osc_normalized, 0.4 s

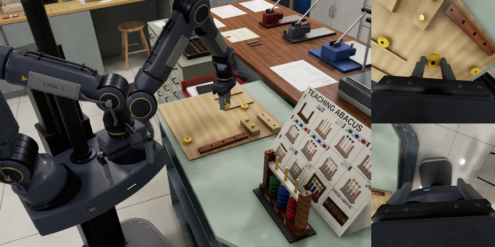R 308 16 1040, 0 0 -100, 0 -100 0, 110. L 49 606 855, 0 0 -100, 26 -97 0, 35. Base. Camera 927 -244 1613, -67 48 -57, 63 77 -9

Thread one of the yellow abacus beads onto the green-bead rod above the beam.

[0.000, 0.000, 0.000, 0.000, 0.000, 0.000, -1.00, 0.562, -0.092, 0.175, -0.007, -0.006, -0.205, 1.00, 0.000, 0.000, 0.000]
